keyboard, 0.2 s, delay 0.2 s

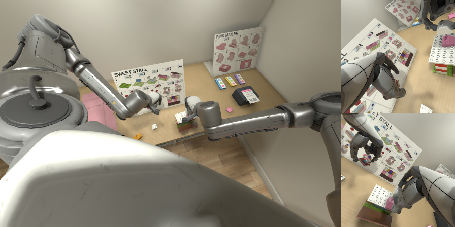R 97 562 323, -2 100 9, -21 -9 97, 15, tips 16 29 122, 18 71 124, 7 48 67, -11 46 60. L -80 599 368, 0 100 -1, -39 -1 -92, 30, tips 13 -19 134, 16 -83 136, 7 -47 80, -11 -44 71. Base. Head 24 61. Camera 722, 0 88 48, 100 0 0

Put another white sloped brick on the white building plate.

R> a2 f14 s2 q1 x15
